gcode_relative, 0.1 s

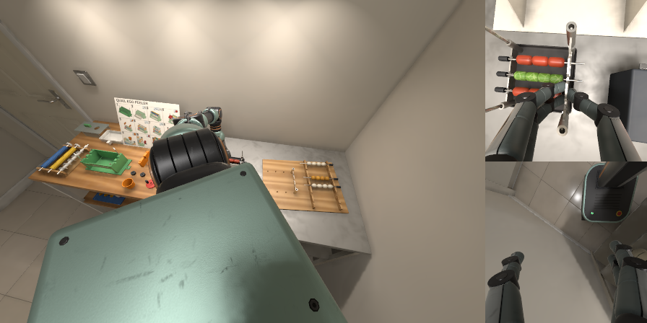R 223 -277 975, -3 -12 -99, -7 99 -12, 126, tips 0 -75 146, 12 74 147, -12 74 147. L 203 682 934, -13 -35 -93, -85 52 -9, 0, tips 0 8 145, 12 -7 146, -12 -7 146. Base. Head 66 52. Camera 81 70 1659, 25 55 -79, 91 -41 0

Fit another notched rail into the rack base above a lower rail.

T1 G91 G1 X0.4 Y0.0 Z-0.1
T2 G91 G1 X0.1 Y-0.1 Z-3.5
